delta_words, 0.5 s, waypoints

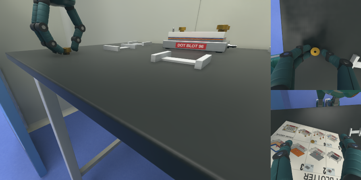R 289 -205 -15, 0 100 0, -77 0 64, 126, tips 0 -75 146, 12 74 147, -12 74 147. L -177 30 332, -1 100 0, 54 0 84, 29, tips 0 23 145, 12 -22 147, -12 -23 147. Base. Head 40 25. Camera 51, 0 42 91, 100 0 0

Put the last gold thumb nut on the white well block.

R right 0 L down 2 tipaway 0 close 13t500495500i500506500m500504500
